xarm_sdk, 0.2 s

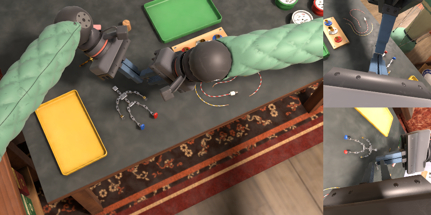R 776 154 129, 42 52 -74, 48 56 67, 19. L 794 176 112, -45 -55 -71, -78 63 0, 1. Camera 337 276 964, 38 -14 -91, -33 -94 0
right.set_servo_cartesian([775.7, 153.6, 129.4, 137.7, -1.0, 140.1])
right.set_gripper_position(146)
left.set_servo_cartesian([794.5, 176.5, 111.7, 179.9, -45.1, -129.0])
left.set_gripper_position(11)

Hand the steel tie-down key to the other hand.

right.set_servo_cartesian([778.4, 155.9, 124.7, 137.6, -1.0, 140.0])
left.set_servo_cartesian([794.4, 176.6, 111.8, 179.9, -45.1, -129.0])
left.set_gripper_position(0)
